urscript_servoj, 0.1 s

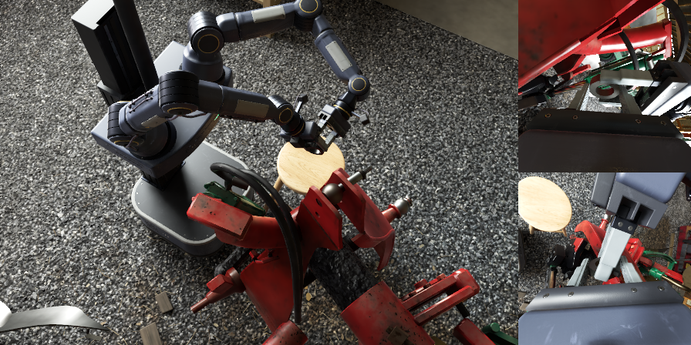R joints -31 47 3 94 127 -25 -30, 545 82 1001, 48 24 -84, 84 15 52, 55. L joints 43 75 66 74 -14 68 -28, 544 87 999, -13 -93 -33, -48 -23 84, 54. Torso joints 567. Camera 830 -646 2349, -26 37 -89, 85 53 -2
servoj([-0.5381, 0.8207, 0.0440, 1.6331, 2.2253, -0.4447, -0.5206]) # right
rq_move(126) # right
servoj([0.7526, 1.3118, 1.1540, 1.2879, -0.2478, 1.1822, -0.4959]) # left
rq_move(129) # left
set_torso([0.567])

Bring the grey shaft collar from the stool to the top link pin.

servoj([-0.5401, 0.8206, 0.0415, 1.6340, 2.2232, -0.4428, -0.5175]) # right
rq_move(149) # right
servoj([0.7518, 1.3127, 1.1539, 1.2861, -0.2468, 1.1830, -0.4954]) # left
rq_move(88) # left
